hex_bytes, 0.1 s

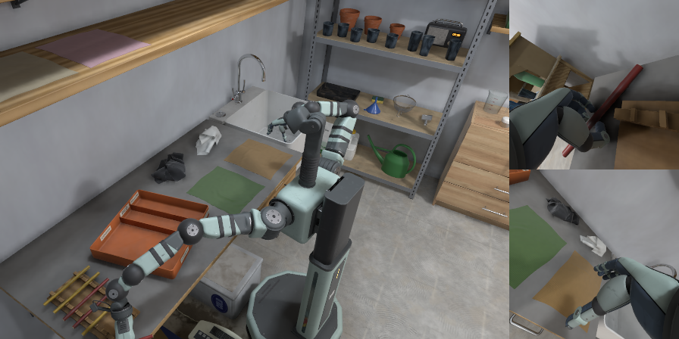R 136 934 1436, -1 100 0, -77 -1 63, 81, tips 13 -10 103, 18 89 104, 3 90 105, -11 90 102. L -384 1191 549, 1 100 -1, -33 1 94, 12, tips 14 -22 91, 15 -57 91, 5 -36 62, -8 -34 56. Base. Camera 2039, 2 62 78, 100 -3 0

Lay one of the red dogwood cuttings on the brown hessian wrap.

800800800800800800000800800800800800800800800800800800800800800800800800800E828017DF7FF80181F7FC800800800800800800800800800
